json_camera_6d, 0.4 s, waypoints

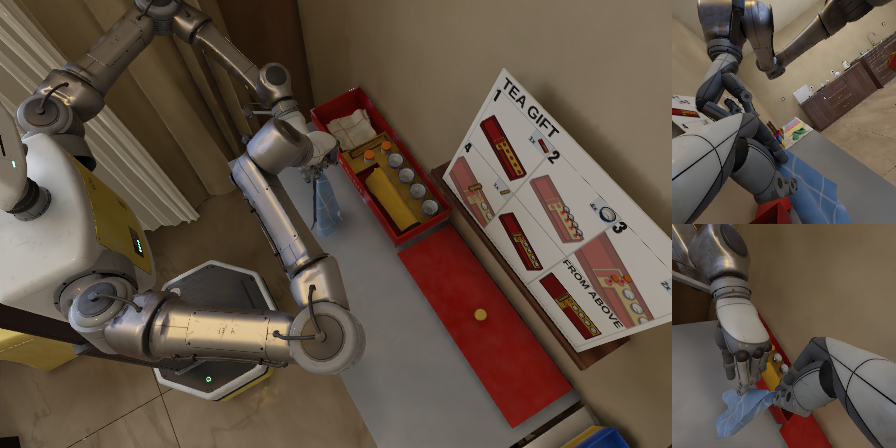R -37 -122 962, 8 50 86, 59 -72 37, 0, tips 17 41 135, 19 55 136, 7 48 68, -11 47 60. L -78 -125 1053, 26 77 58, -32 -50 81, 12, tips 15 -31 134, 16 -71 136, 7 -47 80, -11 -43 71. Base. Camera 1169, -6 -39 -92
{"right": {"position": [-0.037, -0.122, 0.962], "rotation": [-0.802, -0.481, 0.354, 0.592, -0.718, 0.366], "gripper": 0.000, "thumb": [0.017, 0.041, 0.135], "index": [0.019, 0.055, 0.136], "middle": [0.007, 0.048, 0.068], "ring": [-0.011, 0.047, 0.060]}, "left": {"position": [-0.078, -0.125, 1.053], "rotation": [-0.911, 0.397, -0.113, -0.317, -0.500, 0.806], "gripper": 0.012, "thumb": [0.015, -0.031, 0.134], "index": [0.016, -0.071, 0.136], "middle": [0.007, -0.047, 0.080], "ring": [-0.011, -0.043, 0.071]}, "base": [0.000, 0.000, 0.000]}

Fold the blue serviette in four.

{"right": {"position": [-0.040, -0.127, 0.958], "rotation": [-0.779, -0.474, 0.411, 0.616, -0.703, 0.356], "gripper": 0.000, "thumb": [0.020, 0.065, 0.125], "index": [0.022, 0.033, 0.126], "middle": [0.007, 0.048, 0.068], "ring": [-0.011, 0.047, 0.060]}, "left": {"position": [-0.093, -0.150, 1.053], "rotation": [-0.888, 0.440, -0.131, -0.344, -0.450, 0.824], "gripper": 0.017, "thumb": [0.015, -0.027, 0.134], "index": [0.016, -0.075, 0.136], "middle": [0.006, -0.047, 0.080], "ring": [-0.011, -0.043, 0.071]}, "base": [0.000, 0.000, 0.000]}
